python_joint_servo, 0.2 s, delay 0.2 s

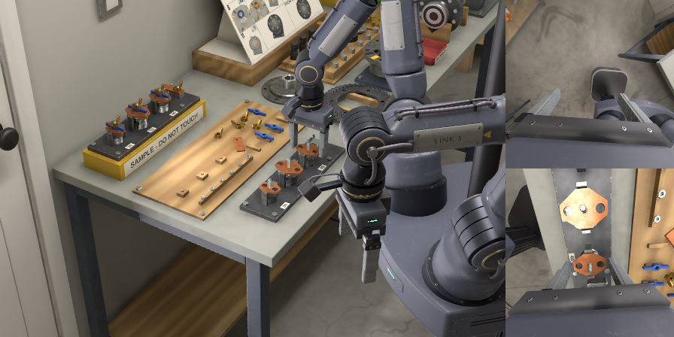R joints 24 3 -18 134 -26 33 -66, 233 -385 59, 0 0 -100, 71 -71 0, 69. L joints 1 -5 5 99 -20 87 6, 342 285 309, 0 0 -100, 0 -100 0, 110. Torso joints 520. Base. Camera 718 1267 1210, -17 -80 -58, -98 21 -1
right.servo_j([0.423, 0.052, -0.317, 2.333, -0.461, 0.568, -1.156])
right.gripper.move(0.069)
left.servo_j([0.017, -0.085, 0.096, 1.733, -0.341, 1.525, 0.099])
left.gripper.move(0.110)
torso.move(0.520)
base.move(0.000, 0.000, 0.000)

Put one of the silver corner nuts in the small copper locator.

right.servo_j([0.363, -0.072, -0.249, 2.268, -0.437, 0.786, -1.061])
left.servo_j([0.017, -0.084, 0.096, 1.733, -0.341, 1.525, 0.100])
